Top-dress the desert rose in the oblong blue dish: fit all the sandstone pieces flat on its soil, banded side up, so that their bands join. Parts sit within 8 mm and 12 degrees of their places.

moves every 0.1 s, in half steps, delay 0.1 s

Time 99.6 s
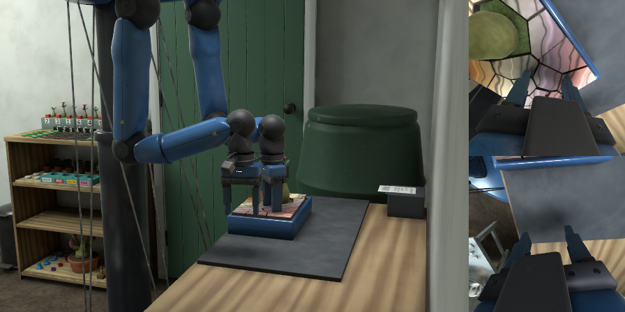C512 R501609588500600500598500480063e426568612 L523617628500600500531500405055e481566695

L515488489
L540474476
L567462469
L592460482
L607468502
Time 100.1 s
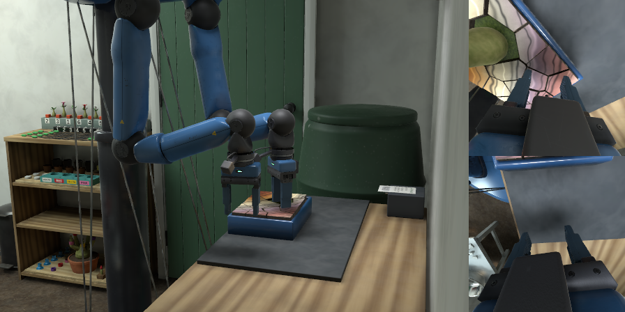C512 R501608588500600500598500480063e426568612 L531612623500600500531500405055e487564688

L612482524
L608492539
L595496538
L582498528
L555500516
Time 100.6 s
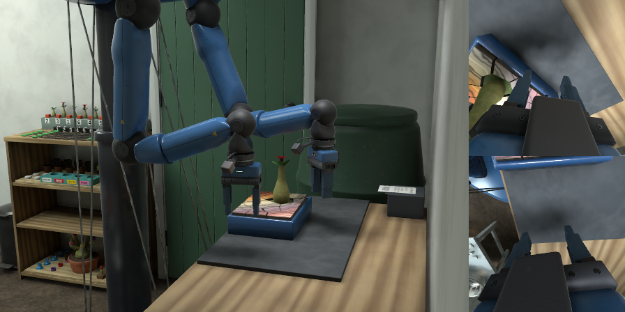C512 R501609588500600500598500480063e426568612 L560607629500600500531500405055e502558683

L527500506
L509500501
L502498499
hold
hold
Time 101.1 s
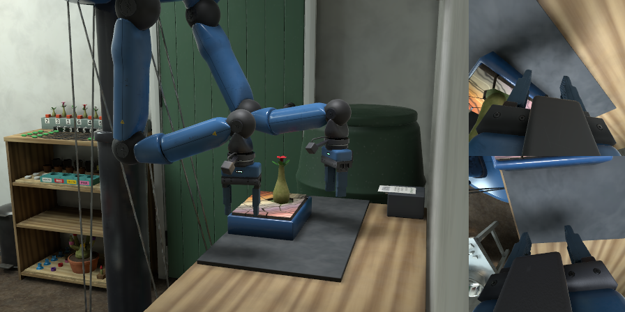C512 R501609588500600500598500480063e426568612 L568607631500600500531500405055e507556682

hold
hold
hold
hold
hold
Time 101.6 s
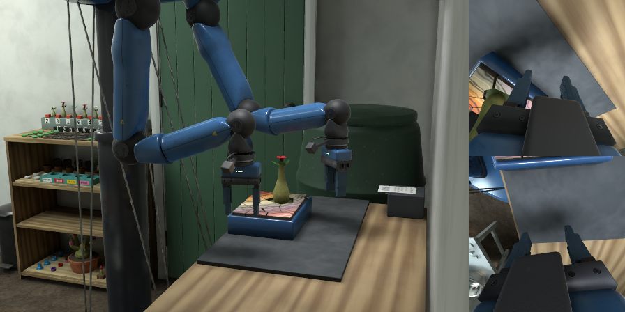C512 R501609588500600500598500480063e426568612 L568607631500600500531500405055e507556682

hold
hold
hold
hold
hold
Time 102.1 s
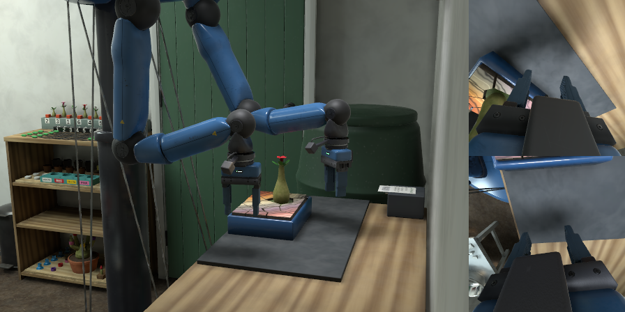C512 R501609588500600500598500480063e426568612 L568607631500600500531500405055e507556682

done
